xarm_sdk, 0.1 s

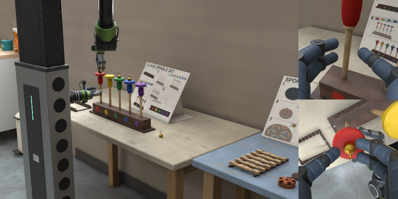R 421 242 272, -2 -3 -100, -43 -90 3, 22, tips 0 -20 145, 12 19 146, -12 19 146. L 384 231 145, 97 24 -1, 24 -97 0, 27, tips 0 23 146, 12 -22 146, -12 -22 147. Base. Camera -1139 -1610 740, 70 66 -26, 68 -73 0
right.set_servo_cartesian([421.0, 242.0, 271.6, 178.2, 0.3, -25.5])
right.set_gripper_position(151)
right.move_thumb(0.0, -20.4, 145.1)
right.move_index(11.5, 18.8, 146.2)
right.move_middle(-11.5, 19.2, 146.5)
left.set_servo_cartesian([384.0, 231.1, 144.9, 175.8, -89.6, 18.0])
left.set_gripper_position(185)
left.move_thumb(0.0, 22.7, 145.7)
left.move_index(11.5, -21.9, 146.1)
left.move_middle(-11.5, -21.9, 146.7)
base.move(0.0, 0.0, 0.0)

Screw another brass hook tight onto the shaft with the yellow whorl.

right.set_servo_cartesian([420.3, 242.0, 298.3, 178.2, 0.2, -25.6])
right.set_gripper_position(163)
right.move_thumb(0.0, -20.7, 145.1)
right.move_index(11.5, 19.7, 146.2)
right.move_middle(-11.5, 19.6, 146.5)
left.set_servo_cartesian([383.9, 231.1, 145.0, 176.1, -89.6, 17.7])
left.set_gripper_position(183)
left.move_thumb(0.0, 22.6, 145.7)
left.move_index(11.5, -22.1, 146.0)
left.move_middle(-11.5, -22.0, 146.6)
base.move(0.1, 0.0, 0.0)
